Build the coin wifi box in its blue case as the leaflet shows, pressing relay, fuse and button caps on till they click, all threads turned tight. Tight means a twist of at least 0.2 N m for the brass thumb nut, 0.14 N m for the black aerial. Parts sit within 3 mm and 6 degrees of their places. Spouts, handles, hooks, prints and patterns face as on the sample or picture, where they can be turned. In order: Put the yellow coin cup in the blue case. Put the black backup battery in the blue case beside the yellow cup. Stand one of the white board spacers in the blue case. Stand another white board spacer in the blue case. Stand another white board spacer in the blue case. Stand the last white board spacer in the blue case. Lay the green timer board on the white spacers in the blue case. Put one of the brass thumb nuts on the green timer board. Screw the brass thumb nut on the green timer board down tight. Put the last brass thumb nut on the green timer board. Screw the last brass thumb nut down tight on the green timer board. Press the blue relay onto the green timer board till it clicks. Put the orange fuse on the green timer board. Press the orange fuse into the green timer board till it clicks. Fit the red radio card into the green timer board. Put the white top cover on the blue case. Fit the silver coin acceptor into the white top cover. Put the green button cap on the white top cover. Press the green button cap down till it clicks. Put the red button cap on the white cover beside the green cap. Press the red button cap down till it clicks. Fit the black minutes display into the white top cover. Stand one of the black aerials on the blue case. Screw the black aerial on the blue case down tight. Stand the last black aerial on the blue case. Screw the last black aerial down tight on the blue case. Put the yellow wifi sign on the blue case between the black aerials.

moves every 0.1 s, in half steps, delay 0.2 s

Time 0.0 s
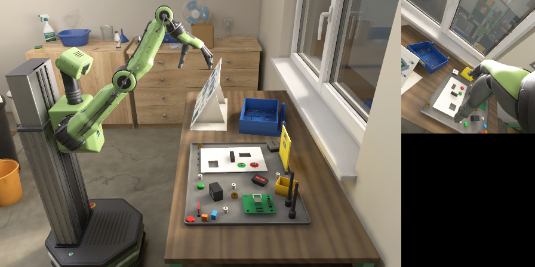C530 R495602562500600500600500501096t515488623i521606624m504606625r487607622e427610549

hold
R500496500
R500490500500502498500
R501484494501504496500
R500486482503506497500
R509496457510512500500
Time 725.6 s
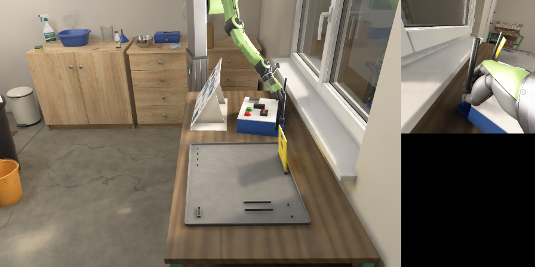C530 R612685660546589492504489401016t513531624i524561625m505563625r490540561e548599726

R500500503496520498500t506527489r500501497
R499500501496520498500
R499500501497522497500
R499500501496522498500t509525490m499482492r500501499
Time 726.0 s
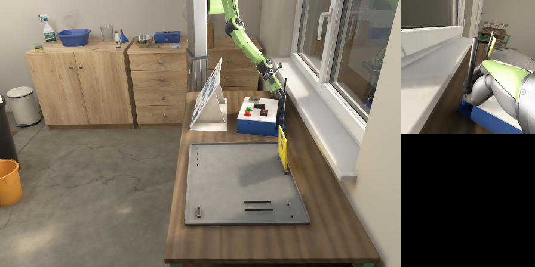C530 R613685660545588484490487401016t512532623i525562626m506564626r490540558e548600727

R500500500496522498500
R500502500497522500500
R497502500497522500500t512524491i496484494m499480491r499501499
R499500499497522500500
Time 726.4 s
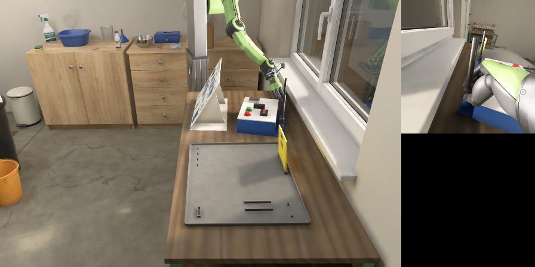C530 R613685660544587476476485404015t510533622i525562626m506566626r490542556e550603729

R499500499497524500500t514523491i496483493m500479490
R499502499497524500500
R499502499499524501500t517523492
R500500497499522501500
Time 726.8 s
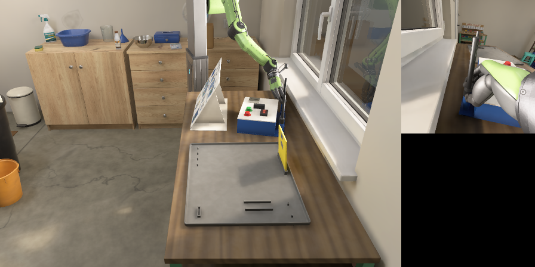C530 R613685660540586468462484409015t508534622i524562626m506566626r489543556e553606731

R500500497499522501500
R499500499500522500500t518524491m496478489
R497500500500520500500
R497500500
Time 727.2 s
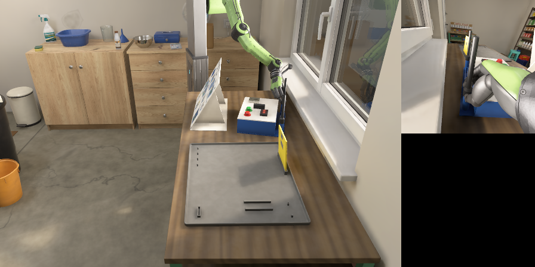C530 R613685660534586462449483416015t509533622i525561625m509566627r489543556e559609734

R497500500500506500500t519525490
hold
hold
R496500498499498499500t514519494i497487495m501484493
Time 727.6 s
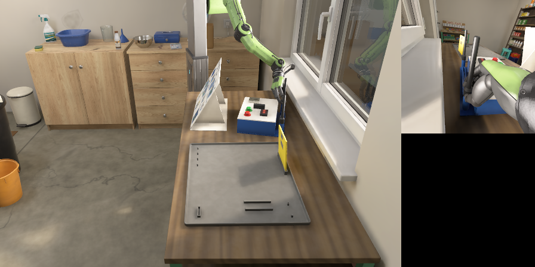C530 R613685660530586460443483420015t509533622i525561625m504565626r489543556e562610736

R496500498499494499500t506506499i499495499m501494498
R496500498499492499500t500499500i500501500m500501500
R496500498499490499500t500498500i499502500m499502500
R496500498499482499500t500497500i499503500m499503500
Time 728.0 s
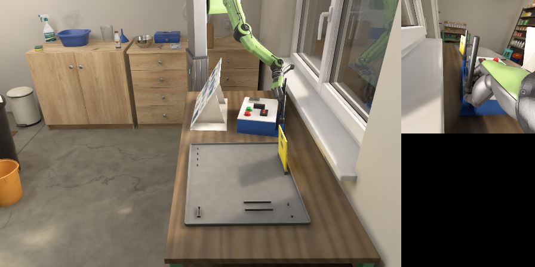C530 R613686660532586461445483418015t509533622i526562626m505566626r489543556e561609735

R495500497500474497500t500496500i499504500m499504500
R495498497501470499500t503494501i499507499m501503499r500498504
R497496497504468499500t505493502i499505499m502501499r500499505
R499498499504466499500t505496502r500500507
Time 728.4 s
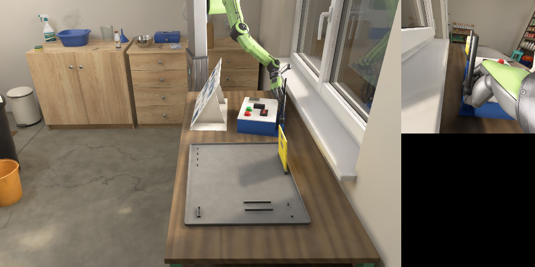C530 R613686660537586465456483412023t509529622i525565626m504569626r489543556e555607733

R499498499506466500500t503499501r501499506
R499498496505466503500m501499500r501499505
R499498496505466503500i500499500
R497498497505466503500
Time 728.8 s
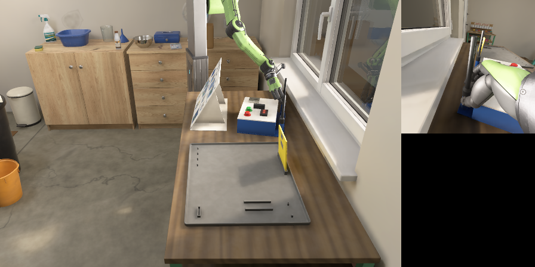C530 R612685660544587477478486404032t514523624i524570625m505571625r490541563e549602728

R500498497504466504500t501504500i500497500m500496500
R499500496503470503500i500496500m500495500
R500498497501472501500t500504500m500495500
Rt500504500i500496500m500495500
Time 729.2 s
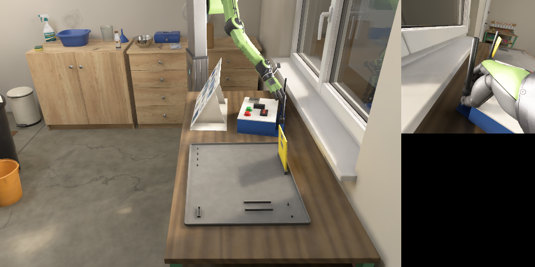C530 R612685660546589492503489401029t515525624i524569625m506569625r490541565e548599726

R500500500500494500500t500504500i500496500m500495500
R500500500t500499500i500496500m500500499
Ri500496500m500501499
R501500501500508500500t501512497i499496499m500493497
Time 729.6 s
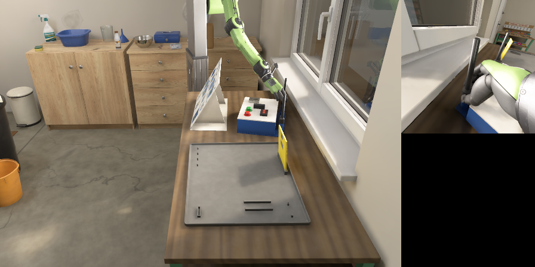C530 R612685659545589498516490402021t515528625i524564625m506564626r490541566e548599726

R500500503499514499500t502523493i498491497m499487496r500500497
R500500503499518499500t502523493
R500500503499518499500i498491497r500500497
R500500503499520499500m500488495r500500497
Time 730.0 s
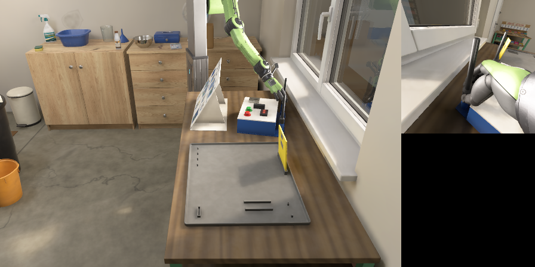C530 R612685660546589496511490401018t515529624i524562625m506563625r490541565e548599726

R500500503497520497500t504524491i498489496m500486494
R500500503497522497500t505527490i498488496m500484493r500500497
R500500503496522498500t506529489i498486495m499483492r500501497
R500502503496520498500
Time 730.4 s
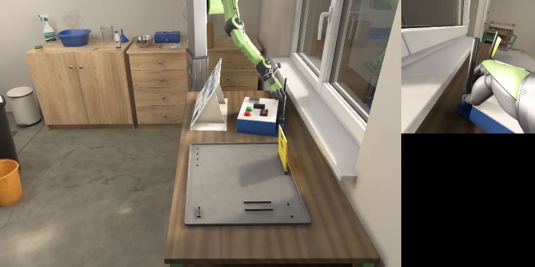C530 R612685660546588489497489401017t513531624i523562625m506563626r490541561e548600727

R500502503497520497500t508528489m499481491r500501498
R499502501497522497500r500501498
R499502501496522498500
R499502501497522500500
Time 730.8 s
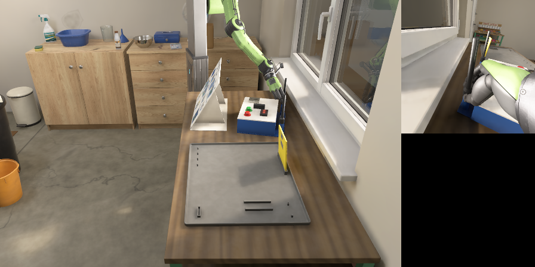C530 R613685660545587480483486402016t511532623i524562625m506565626r490542558e549602728

R500502500497522500500t511526490m498478489r499501499
R499502499497522500500
R499502499497522500500t514525490i497485494
R497502500499524501500
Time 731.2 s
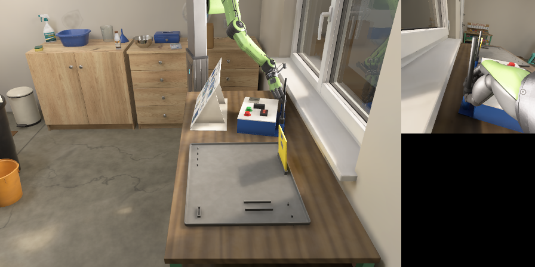C530 R613685660542586472469484406016t509534623i524563625m506566627r490543556e551604730

R499502499499524501500
R500502497499522501500t515525491
R499502499500522500500
R499502499500522500500t517525491i496485494
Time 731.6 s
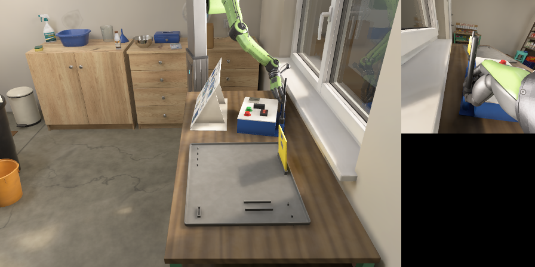C530 R613685660537586464455483412014t509534622i525561625m504566626r489543555e556607733

R499502499501520501500
R497502500500514500500
Rt519524490i496484493m502477488
hold
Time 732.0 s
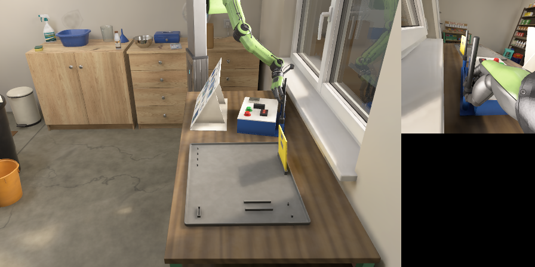C530 R613685660531586460444483419015t508534622i525562625m504566627r489543555e562610736

Rt520524490i496485494
R500498497t514519494i497489496m495482492
R502498496499498499500t502507499i499496499m496494498
R502498496499492499500t497500500i501500500m499501500
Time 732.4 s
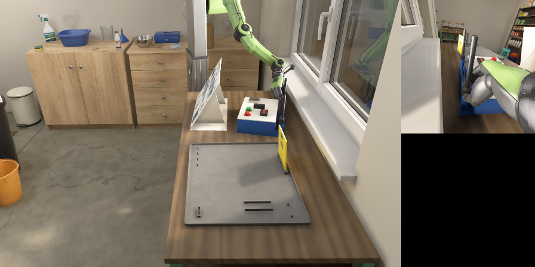C530 R612686661530586460442483420016t512533622i524563625m512565626r489543555e562610736

R500498497499488499500t498499500i500501500m501503500
R499498496499486499500t499498500i500502500m500504500
R499498496499480499500t499497500i500503500m500504500
R497498497500474500500t503494500i499504499m499503499r500498504
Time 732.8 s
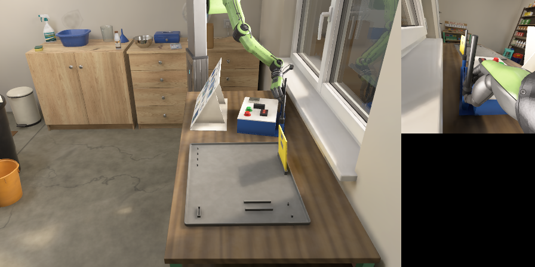C530 R613686660533586461446483417020t509531623i525565626m509568627r489543555e560609735

R496498498501468499500t505493501i499503500m498501499r501497506
R496498498504466499500t505496501m498499499r501498507
R497498497506464500500r500499506
R497498497507464502500m499499500r500500504
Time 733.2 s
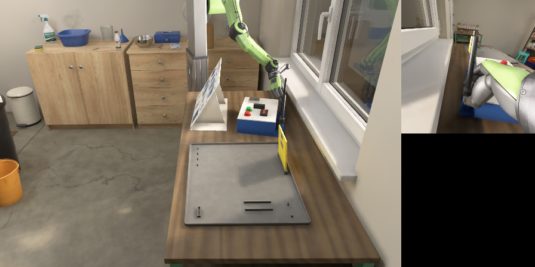C530 R613686660540586468462483409030t511525623i524569625m508571626r490541559e553606731

R499498496505464503500t501500501r500500503
R497498497505466503500t501503501i500495500m499495500
R499498496505468503500t501504501i500494500m500494500
R497498497504470504500t501506500i500493500m500494500
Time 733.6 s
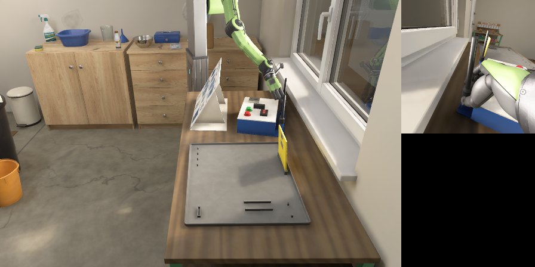C530 R612686660545587482487487402031t514524624i524570626m507570626r490540565e548601728

R499498499501482501500t500506500i500493500m500494500
Rt500506500i500496500m500497500
R501500501500498500500t500507498i499495498m500497498
R501500501500500500500t502519493i498491496m500492495r500500498
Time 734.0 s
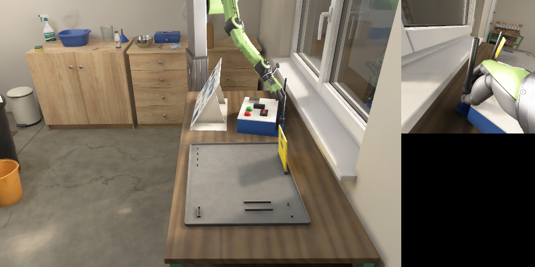C530 R612685660546589494507490401020t515528625i524564626m506564626r490540566e547599726

R501500501499506499500t503529488i497485494m499486493r500500497
R501500501499514499500t503530487i497484494m499485493
R500498503497518497500i497484494m499485494r500500497
R500498503497520497500r500500497
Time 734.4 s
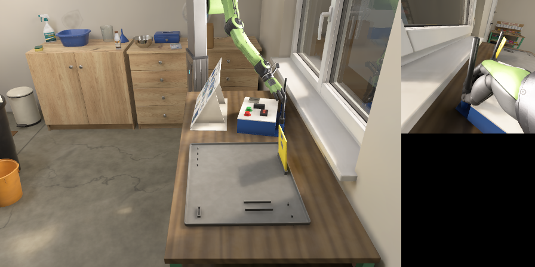C530 R612685660546589493506490401017t515530624i524562625m506563625r490541564e548599726

R500500503496520498500
R500500503496520498500m499484493r500500497
R500500503496520498500
R499500501497520497500t507528489i497483494m499483492r500501497
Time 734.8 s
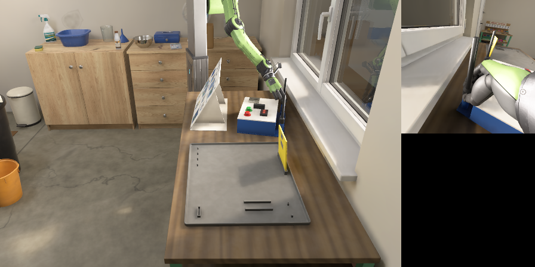C530 R612685660546588486492488401016t513532623i524562625m506564626r490541561e548600727

R499500501497520497500
R499500501496520498500
R499502501497522500500t510527489m500481491r500501499
R499502501497522500500
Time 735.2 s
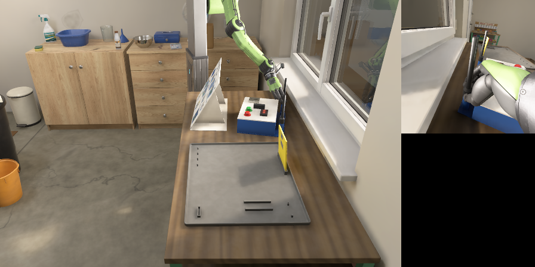C530 R613685660545587478479486403016t511533623i524562626m505565626r490541557e549602728

R500500500497522500500
R500500500497522500500t512526490m499479490r500501499
R499500499499522501500
R499500499499522501500t514526490
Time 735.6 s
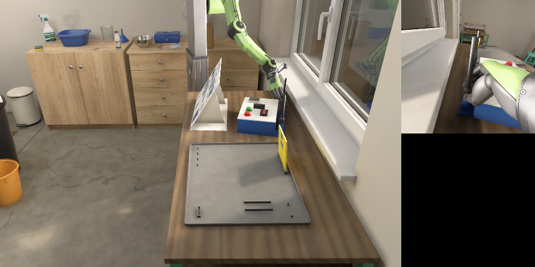C530 R613685660541586470465484408015t509534622i524561626m507566626r490542557e552605731

R500500500499522501500
R499500499499522501500
R499500499500522500500t516525490i496483493m497478489
R499500499501520501500
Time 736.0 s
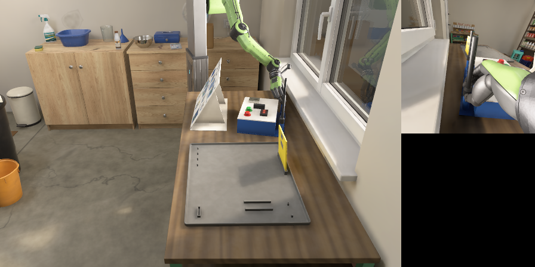C530 R613685660536586463452483414015t509534622i525562626m508566627r490543556e557608734

R497500500t519525490m496477488
R497500500500506500500
Rt521525490i496482492
Rm501479490
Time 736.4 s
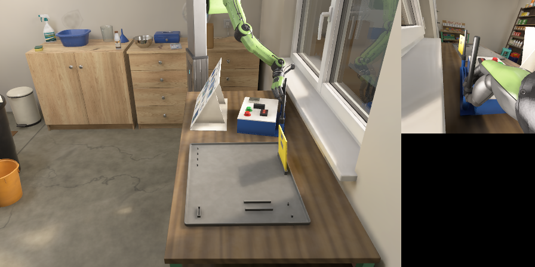C530 R613685660530586460443483420014t507535622i525562626m508567627r490543556e563610736

Rt515519494i497486495m502484493
R496500498499498499500t506506499i498495499m501495498
R496500498499494499500t500499500i499501500m499501500
R496500498499492499500t500498500i499502500m499502500
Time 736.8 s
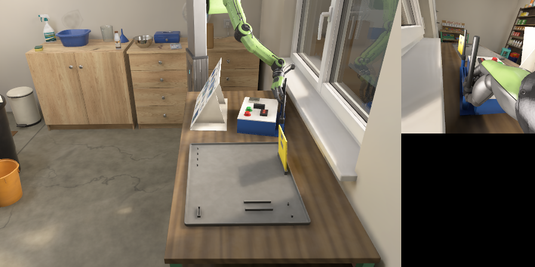C530 R613686660530586460443483420014t508534622i526562626m504566626r490543556e563610736

R495500497500494500500t500497500i499503500m499502500
R496498498500496500500t500496500i500503500m499504500
Rt503492501i500507499m501503499r500498504
R500498500t506491502i499505499m503502499r500499505
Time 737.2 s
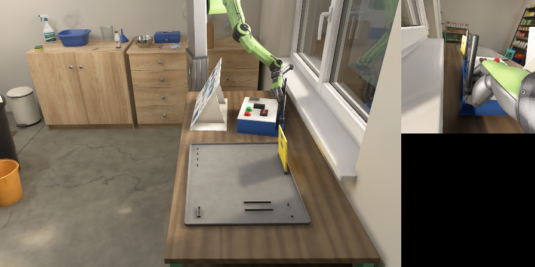C530 R613686660533586461447483417021t508531622i525565626m503569626r490543556e560609735

Rt506495502r500499505
Rm502500500r500499506
R500490500e500490500
R499472501t501500500r500499504e500472500
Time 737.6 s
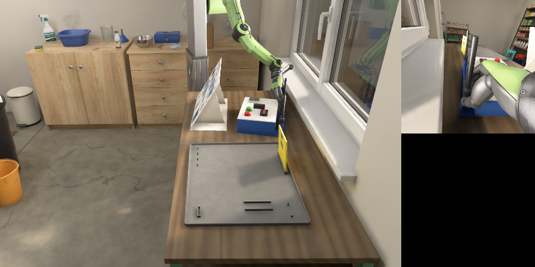C530 R613686660533586461447483417033t514523624i524571625m505571625r490542561e559609735

R499454501e499456499
R499446501e496450498
R499444501e496450496
R500452500e499454499
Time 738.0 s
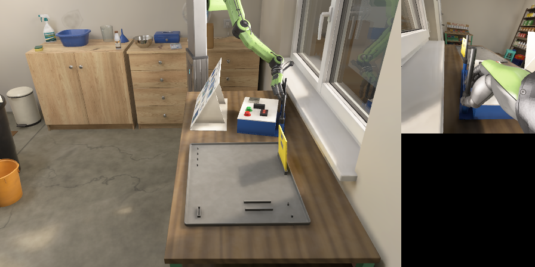C530 R613679660533586461447483417033t515523624i524571625m506571625r490540566e559604735

R500464500e503462503
hold
hold
hold
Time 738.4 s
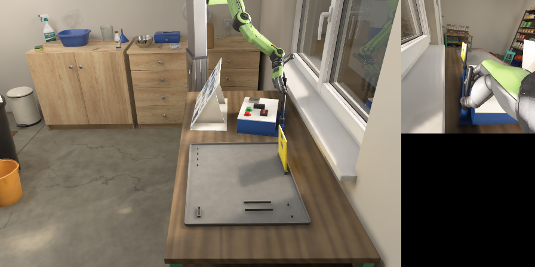C530 R613670660533586461447483417033t515523624i524571625m506571625r490540566e559594735

hold
hold
R486494505497502500500t500496500i500504500m501503500
R468492507494502500500t500491500i500508500m501508500
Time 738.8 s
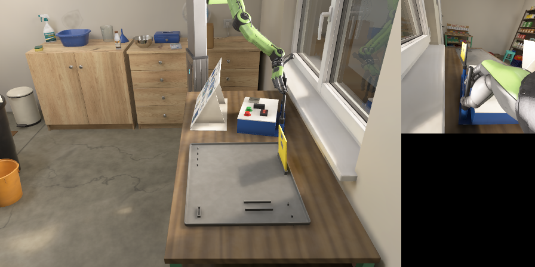C530 R613671660533586461447483417033t515523624i524571625m506571625r490540566e559594735

R452490500493496498500t500492500
R450486489493486498500m500505500
R459484475497476497500
R478484466503468497500
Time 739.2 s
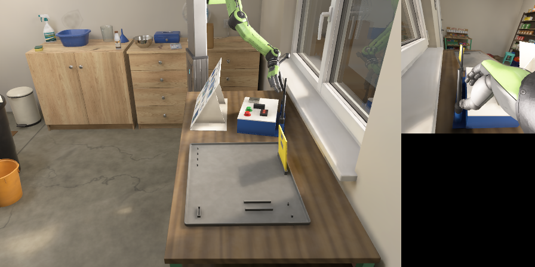C530 R606669660534584458448480417048t515515624i524578625m507578625r490540566e553591732

R492484464507464499500
R501482465508464500500
R506478468510464502500
R507474472510464502500
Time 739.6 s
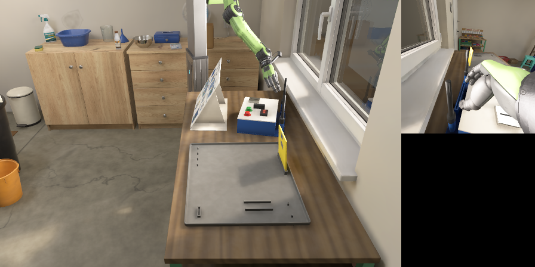C530 R602665654544585469469482407049t515514624i524579625m507579625r490540566e545582725

R508470476510464502500
R511468479510464502500
R511464482510464502500
R509458486510464502500
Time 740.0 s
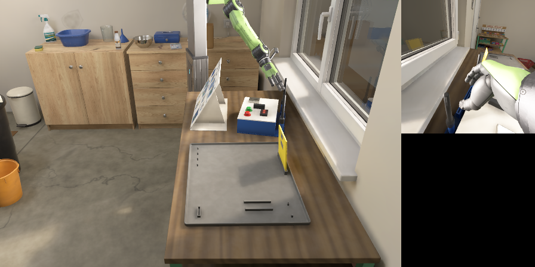C530 R604660649548587488495489401049t515514624i524579625m507579625r490540566e545575722

R508454491510464502500
R507452496508464503500
R506448500508464503500
R503444503510462502500t500506500i500496500m500496500
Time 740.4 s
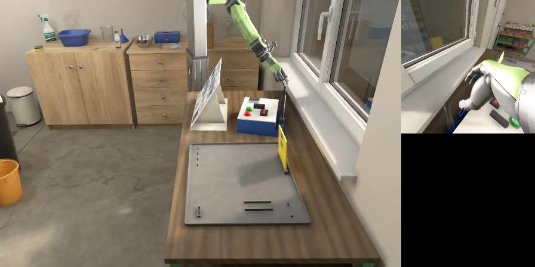C530 R606651647547588507521496402049t515514624i524579625m507579625r490540566e548570720

R501440507508462500500i500495500m500495500
R498436513508464500500t500506500i500495500m500495500
R496432517507464502500t500504500i500495500m500495500
R492430521507464502500t500504500i500495500m500495500
